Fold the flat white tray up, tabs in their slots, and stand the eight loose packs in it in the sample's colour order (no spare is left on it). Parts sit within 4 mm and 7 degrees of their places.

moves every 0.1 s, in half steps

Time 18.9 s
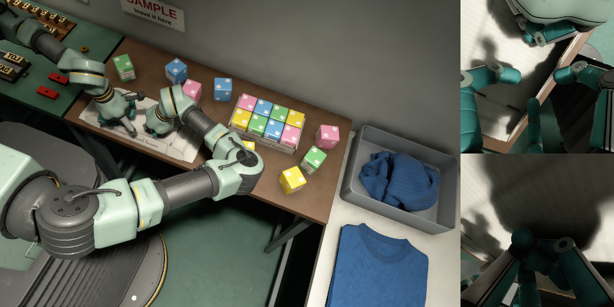C564 R458728383460591513512519403037t500530591i482490620m516477604e526665322 L442712380521598499562486423045t500530632i526485632m475479635e368644412

R499534491524506492500t500470535m487526425 L496450500499484506500m500504498e509470499
R499534491524508492500 L499468517493456507500m499506498e498496501
R499534491519506493500t500470535m485527424 L501482532488428507500e496514500
Rt500470536 L503492543484406508500e497518499
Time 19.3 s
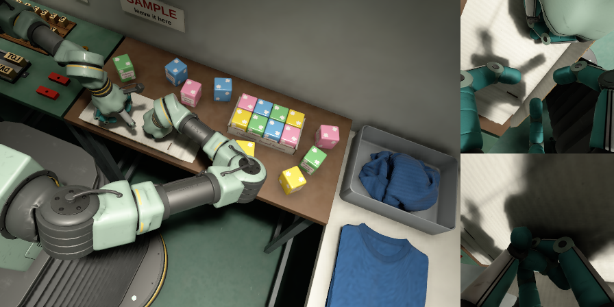C564 R458728383465590526510532406037t500530592i482489620m516476605e527667318 L441706380517598500573487433044t500530632i526485632m474484633e369641412

Rt500470535m488527425 L504496547482398509500e499524498
Rt500469536 L506498551482394509500
Rt500470535m488526425 L508498551483392511500
Rm485528424 L510500553486392511500
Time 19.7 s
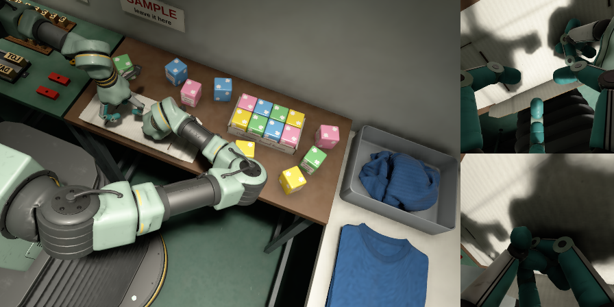C564 R458728383466589530511535407037t500529591i482489621m516476605e527667317 L442705388513599499597487481044t500530632i526485632m474485632e369644412

Rt500471535 L513500551487392510500
Rm488527424 L515500550487392510500
Rm488527425 L516498549490390511500
Rm488526425 L519500549490390511500
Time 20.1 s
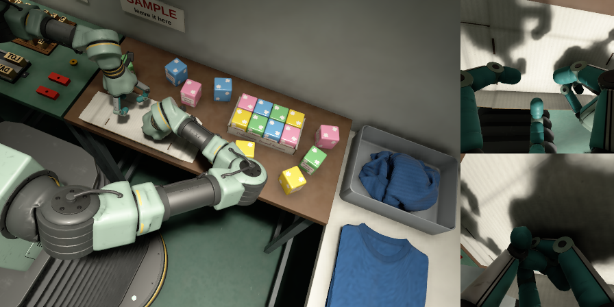C564 R458728383466589530511535407036t500528590i482489621m516476605e527667317 L444705395508600498593493536044t500530632i526485632m474485632e371646411

Rm485528424 L522498547493390511500
Rm488528424 L525500548493392511500
L526498545496392512500
Rt500471536m488527425 L530498545496392512500e545516481
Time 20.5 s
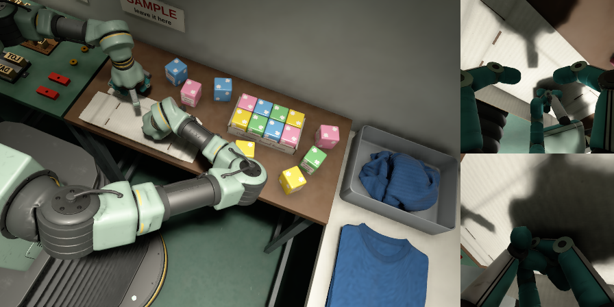C564 R458728383466589530511535407037t500529591i482489621m516476605e527667317 L447705402503600497560500580044t500530632i526485632m474485632e376648409

Rm486528424 L530500545497390514500e548512479
Rm485528424 L534500543499390513500e556510477
Rm488528424e496512498 L533502541501390513500e559506473
Rm488527425 L533504538501392513500
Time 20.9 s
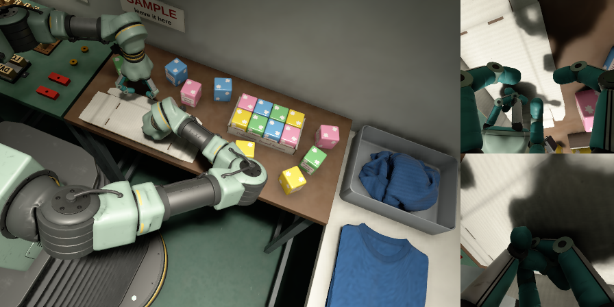C564 R458728383466589530511535407037t500530591i482489621m516476605e527667317 L452706408498600496509504600044t500530632i526485632m474485632e383649406

L531512535503402512500
Rt500470536m486528424 L527526528502420511500
L521544522503444508500
Rt500470535m488528424 L513568513
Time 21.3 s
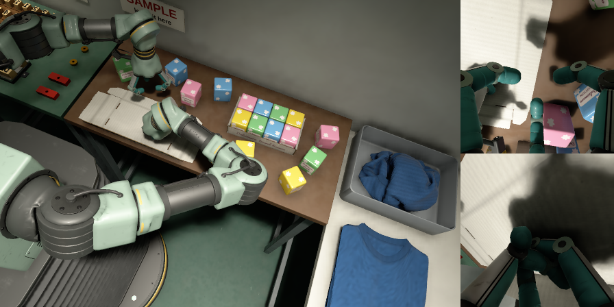C564 R458728383466589530511535407038t500530592i482489621m516475605e527666317 L456708413494600495464502593044t500530632i526485632m474485632e391651402

Rm488527425 L505582508e519540481
L502584503
Rt500472536m486528424 L498574501
L498558501
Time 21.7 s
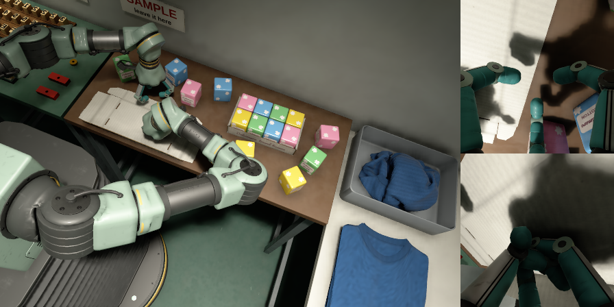C564 R458728383466589530511535407036t500528590i482489621m516475605e527667317 L457720414493600495458501591044t500530632i526485632m474485632e393657399

Rm488528424 L498542497
L496528493
Rm488527425 L494516487
R500534496t500471536 L490508480
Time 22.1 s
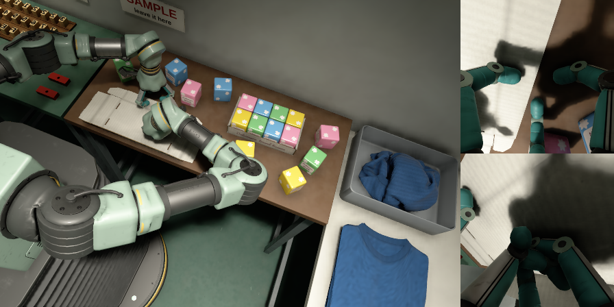C564 R458728383466589530511535407037t500529591i482489621m516475605e527667317 L457725413493600495458501591043t500530632i526485632m475486631e393660398

Rm486528424 L487506475
R501534497 L486504474499500498500m499499502
Rm488528424 L487504475496498493500
Rm488527425 L490500480490498480500i500500501m501497503
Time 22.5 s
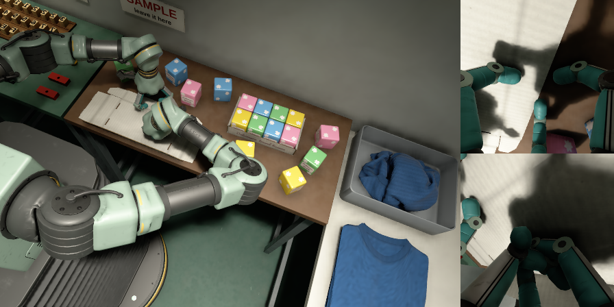C564 R458728383466589529511535407037t500529591i482489621m516475605e527667317 L456725410495600496458502591044t500530632i526485632m471490631e390661400

R501534497 L490498485487494475500m502496502
Rm486528424 L494498487487488475500m504494502
L497496488488482481500m505493501
Rt500470536m488528424 L500492488489482486500t500501501m507492500
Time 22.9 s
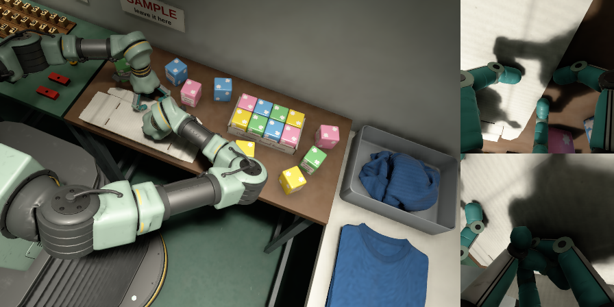C564 R458728383466589529510535407037t500530592i482489621m516475605e527667317 L455725409506599492455510589045t500530632i526485633m468491634e382665402

Rm488527425 L498488489489486486500m507492499
L496484493490490485500
Rm486528424 L493480493490494485500t500496500m500501499
Rt500471536 L492478491492496486500t500495499
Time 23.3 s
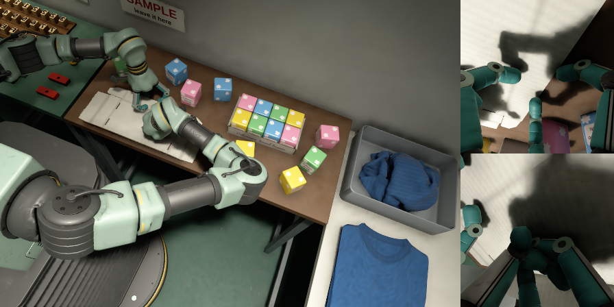C564 R458728383466589529510535407037t500528591i482489621m516475605e527667317 L456723409515598488450518585046t500534634i526485633m475483633e378668403

Rt500472536m488528424 L492476486493498488500t500494498
Rm488527425 L489474483t500493497
L488474477
Rm486528424 L486474471t500492496
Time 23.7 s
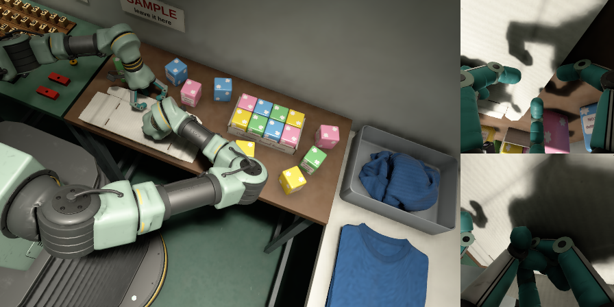C564 R458728383466589529510535407037t500529591i482489621m516475605e527667317 L455719408521597486451522584046t500534635i526485633m474485633e374668404

L487476464t500491495
Rt500471536m488528424 L484480456t500491495
Rm488527425 L483488450495496503500t500491496
L484498448494494501500
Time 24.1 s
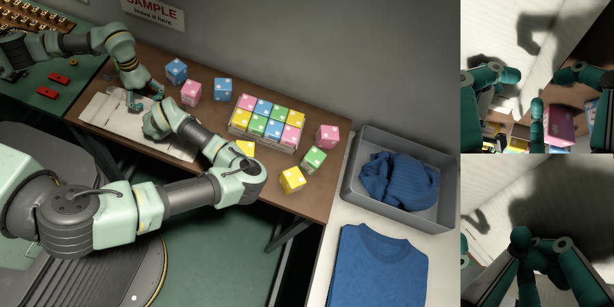C564 R458728383466589529510535407037t500529591i482489621m516475605e527667317 L453716403520597485451523584042t500527630i526485633m474485633e373668405

R501534497m486528424 L486502459497490502500t500499501
R500534496 L486504466497488502500t500504503
Rm488528424 L487510468497486502500t500505503
R499534494m488527425 L490516469497484502500
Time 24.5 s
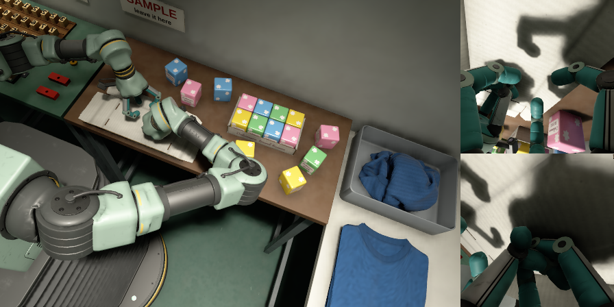C564 R458728383466589529510535407037t500529591i482489621m516475605e527667317 L451716397520597485446524581042t500528632i526485633m474485633e371670404

L492516472497484502500
Rt500470536m486528424 Lt500501500
hold
Rm488528424
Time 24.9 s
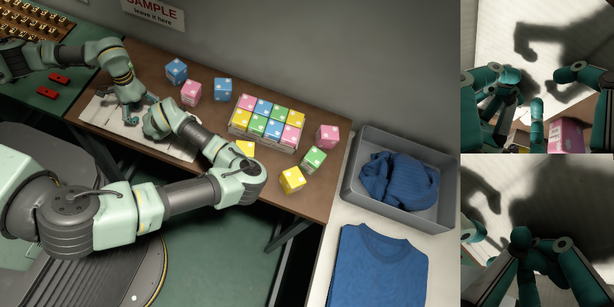C564 R458728383466589530510535407038t500530592i482489621m516475605e527667317 L451718393520597485441524577043t500530633i526485633m474485633e370673403

Rm488527425
Rt500471536
Rt500472536m486528424
R500534493 L503498508499500503500
R500536493m488528424 L506496520500500507500
R499536491m489527425 L514494541501500516500
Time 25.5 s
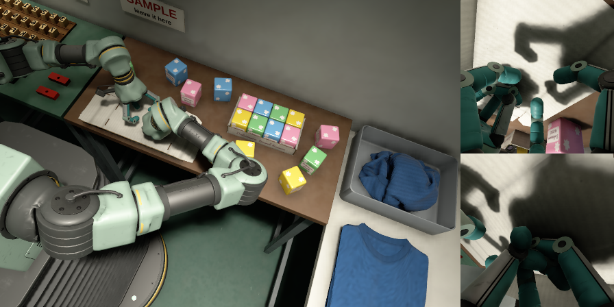C564 R458728383466589530511535407037t500529591i482489621m516475605e527667317 L451718395518597485440523577044t500530632i526485633m474485633e370672404

R501536490t500471536m488527425 L524494565503500527500
Rm486528424 L532496581504500533500
L536504588503500536500
Rm488528424 L530514578503500531500
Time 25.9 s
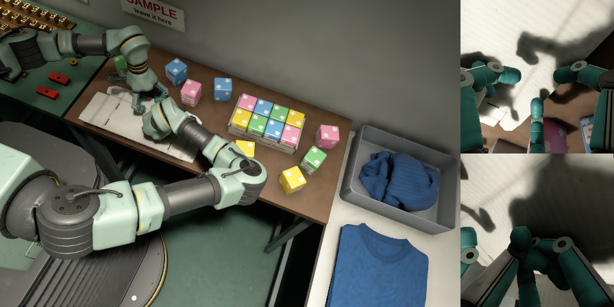C564 R458728383466589530511535407037t500529591i482488621m516475605e527667317 L455719406503599486437513577044t500530632i526485633m474485633e382663403

L522530557502500522500
Rm488527425 L511536533501500513500
L503536512499500506500
Rm486528424 L497528495498500504500
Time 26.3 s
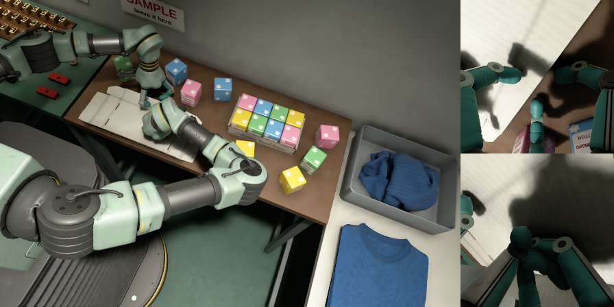C564 R458728383466589530511535407037t500529591i482488620m516475605e527667317 L457723411495599486437508577044t500530632i526485633m474485633e393659399

L493518485
Rt500470536m488528424 L492508479
Rm488527425 L492500479
L490494480499500498500
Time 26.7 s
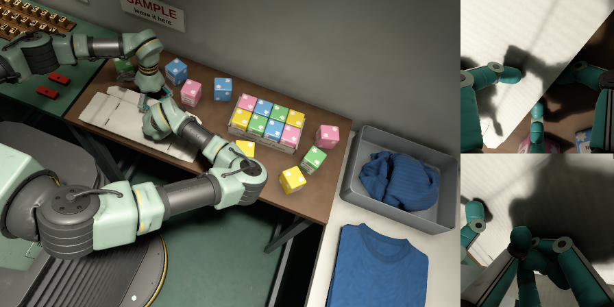C564 R458728383466589530511535407037t500529591i482488621m516475605e527667317 L456725408494599485437508577043t500530632i526485633m474485632e392661399

Rm486528424 L490488485
Rt500471536 L493482488500500496500
Rt500472536m488528425 L494476487500500493500
Rm488527425 L493474485501500490500
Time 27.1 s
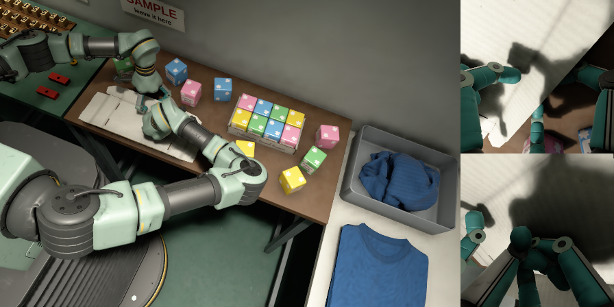C564 R458728383466589530511535407037t500528591i482488621m516475605e528667317 L455723406497599485437509577044t500530633i526485633m473485633e389661400

L494474483500500488500
Rm486528424 L492474479500500486500e461518513
L489476474502500480500
Rt500471536m488528424 L485476469501500476500m502500499
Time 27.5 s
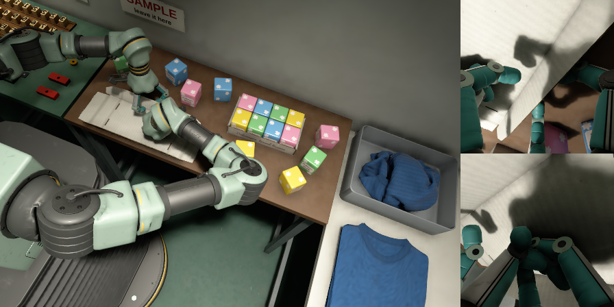C564 R458728383466589530511535407037t500529591i482488621m516475605e528667317 L454719404504599486438514577045t500530633i526485633m472485634e383663402

Rm489527425 L483478466501500471500
Rm488527425 L481484462499502472500m503499498
Rm486528424 L482492460497504476500
L482500460497504483500m503499498
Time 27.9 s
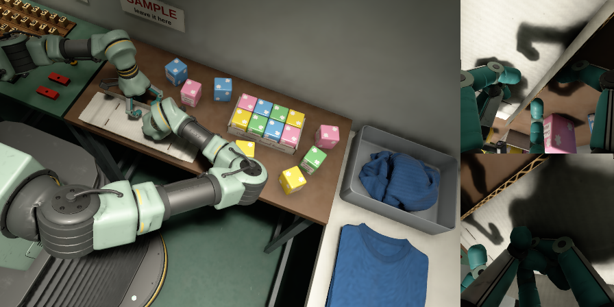C564 R458728383466589530511535407037t500529591i482488621m516475605e528667317 L452717399517597486441522578045t500532633i526485633m474485632e373669404

Rm488528424 L483510458496498490500t500498499m501500500
L487514464t500497499m500500501
R501536490m488527425 L490514473497494499500
Rt500470536 L495510484t500497499
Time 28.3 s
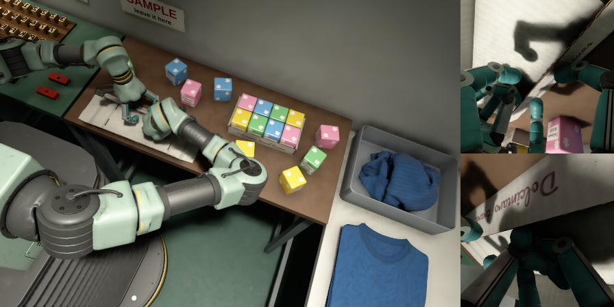C564 R458728383466589530511535407038t500530592i482488621m516475605e528667317 L450718394521597486441524577044t500531632i526485633m475484633e369673404

Rt500470535m485528424 Lm499501500
Rt500470536 Lt500497500
Rt500470535m488528425
Rm488527425
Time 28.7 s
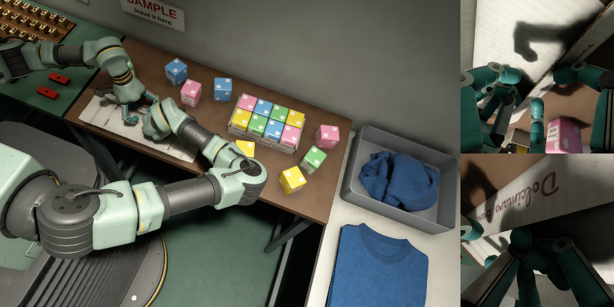C564 R458728383466589530511535407037t500528591i482488621m516475605e528667316 L450718394521597486440524576043t500530632i526485633m474485633e369673403

hold
Rt500472536m486528424 L501500497498500504500t500498501
L504486502499500506500
Rm488528425 L508466509501502509500t500499501
Rm488527425 L513442520502500511500
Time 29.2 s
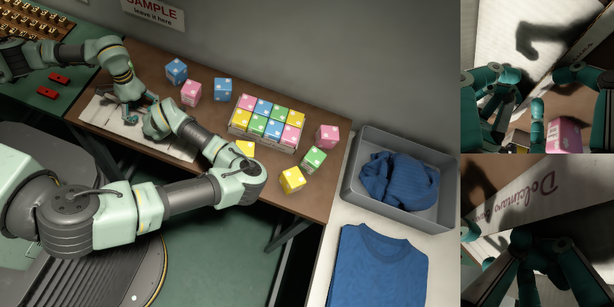C564 R458728383466589530511535407037t500529591i482488621m516475605e528667317 L450717394519597485440523577043t500528633i526485633m474485633e370672404

L513428525505500511500
Rt500471536m486528424 L506426525
L488438526501498502500t500505503i506497505m494496505
Rm488528425 L460456537497494488500t500510510i510494512m490494513
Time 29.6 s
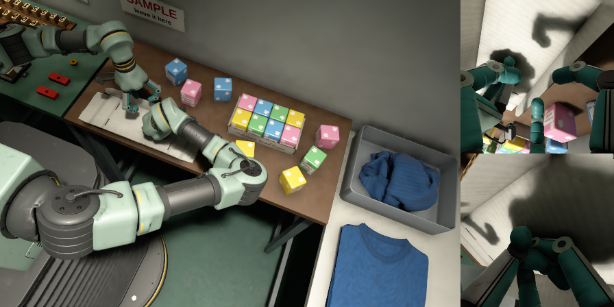C564 R458728383466589530511535407037t500529591i482488621m516475605e527667317 L451707398514598487439519577045t500529633i527484634m473485634e374662406

Rm489527425 L427474553494488475500t500519513i511493511m489493511
Rm488527425 L399488568492484465500i510494508m490494508
Rm486528424 L392498572493482462500
Rm485528424 L404510562493486467500t500505502
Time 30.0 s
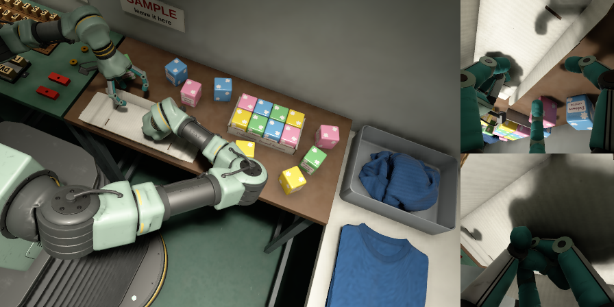C564 R458728383466589530511535407038t500530592i482488620m516475605e528667317 L440704406529595485438530572078t500547647i540477646m460477646e356667409

Rm488528425 L432526545494490475500t500501500
Rt500470536 L462546526
Rt500470535m488527425 L479558508
L487554494
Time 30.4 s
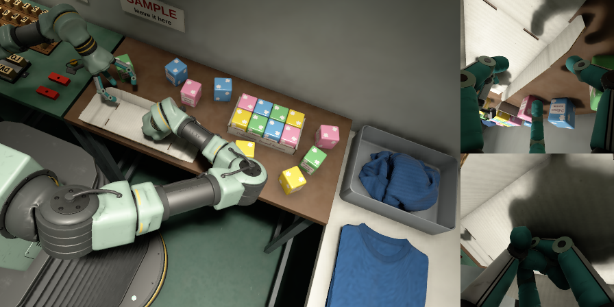C564 R458728383466589530511535407037t500529591i482488621m516475605e528667316 L432709411540591484438539569080t500548647i541476647m459476646e343674406

Rm486528424 L483540477e481536481
Rt500472536 L478520462
Rm488528425 L481504451
Rm488527425 L489494445
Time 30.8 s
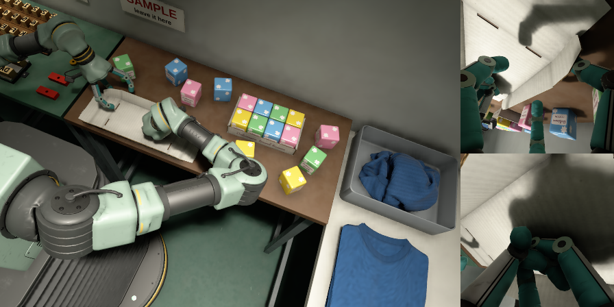C564 R458728383466589530511535407037t500528591i482488621m516475605e528667317 L429714408540590484438539568080t500548647i541476647m459476647e339679403

L501490445
Rm486528424 L515490446
Rt500471536 L529492451t500499499
Rm488528425 L540494458
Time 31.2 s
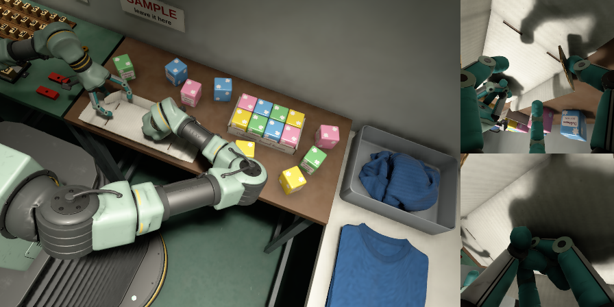C564 R458728383466589530511535407037t500529591i482488621m516475605e528667317 L430712400540591485438539568080t500549647i541476647m459476646e340680403

Rm488527425 L547496470
L553498483t500499500
Rm486528424 L555502494
L553504505
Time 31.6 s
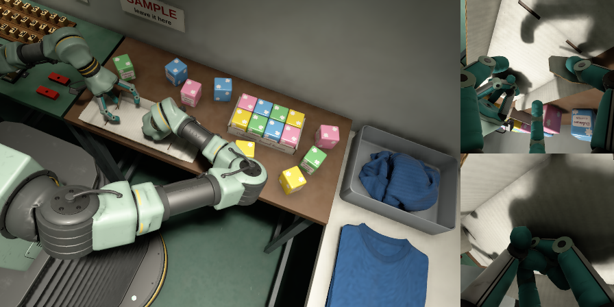C564 R458728383466589530511535407037t500529591i482488620m516475605e528667317 L437712396540591484438539568079t500548646i541476647m459476647e347680403

Rm488528425 L544504510
Rm488527425 L530502510
Rt500470536 L513496506
Rt500470535m486528424 L498482497t500499501
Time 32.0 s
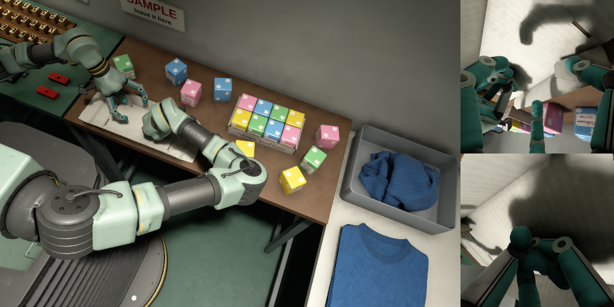C564 R458728383466589530511535407038t500530592i482488620m516475605e528667317 L442713397539591484438539568079t500548646i541476647m459476647e352680403

Rt500470536m485528424 L489464493
Rt500470535m488528425 L486446492t500500501
L484440489503508498500t500501500
Rm488527425 L477450482511528495500
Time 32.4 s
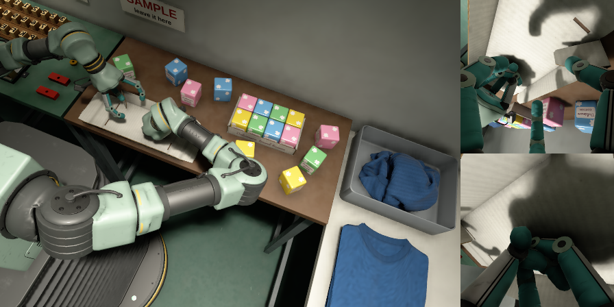C564 R458728383466589530511535407037t500528591i482488620m516475605e528667317 L440707396540590485438539569079t500548647i541476647m459476647e351677405

Rt500472536 L466466472522552491500
Rm486528424 L452484461533574489500
L441494454540590485500
Rm488528425 L435500449543598485500
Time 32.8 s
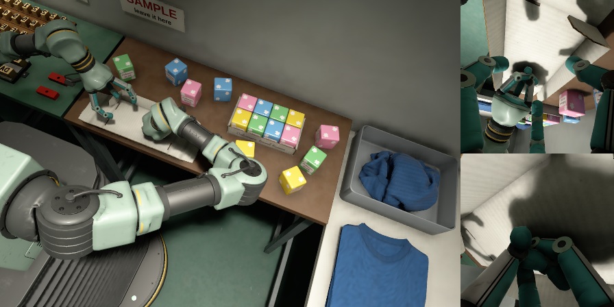C564 R458728383466589530511535407037t500529591i482488620m516475605e528667317 L435703391540591485464530588079t500548647i541476647m459476647e346673407

Rm488527425 L431502446544602484500
Rt500471536 L433504445544602484500
Rm486528424 L438508449542596483500
L446514456534584486500
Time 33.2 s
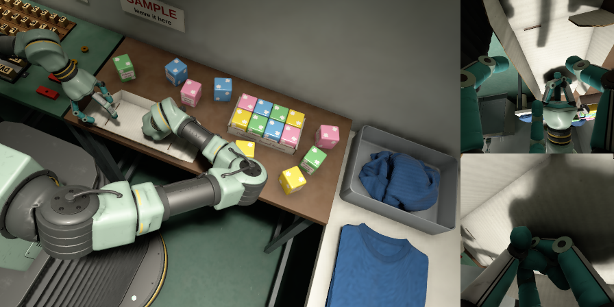C564 R458728383466589530511535407037t500529591i482488620m516475605e528667317 L425703384540591485515509598079t500548647i541476647m459476647e336669408

Rm488528425 L458528467527564490500
Rm488527425 L476548480
L487558494508520497500
Rm486528424 L499556510
